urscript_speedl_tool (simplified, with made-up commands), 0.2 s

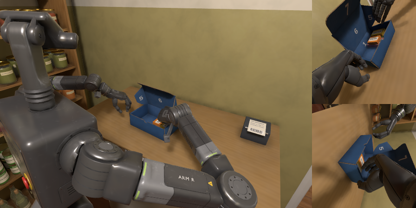R 76 509 713, 39 74 55, -82 1 58, 39, tips 15 21 124, 21 74 125, 4 75 125, -12 73 121, -28 75 109. L -177 521 853, 18 98 5, -96 18 -22, 20, tips 15 -29 124, 21 -64 126, 4 -65 125, -13 -66 122, -28 -68 109. Base. Camera 1469, 0 49 87, 100 -1 0

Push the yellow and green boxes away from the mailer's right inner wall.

right: speedl(in_tool([0.021, -0.001, -0.027, -0.57, 0.43, 0.25]), a=5)
right: rq_move(169)
right: set_thumb([-0.004, -0.043, 0.009])
right: set_index([0.000, 0.003, 0.005])
right: set_middle([0.000, -0.005, 0.004])
right: set_ring([0.000, -0.005, 0.000])
right: set_little([0.000, -0.007, 0.000])
left: speedl(in_tool([0.075, 0.004, -0.082, 0.00, -0.02, -0.14]), a=5)
left: rq_move(202)
left: set_thumb([0.000, 0.000, 0.000])
left: set_index([0.000, 0.000, 0.000])
left: set_middle([0.000, 0.000, 0.000])
left: set_ring([0.000, 0.000, 0.000])
left: set_little([0.000, 0.000, 0.000])
set_base([0.000, 0.000, 0.00])
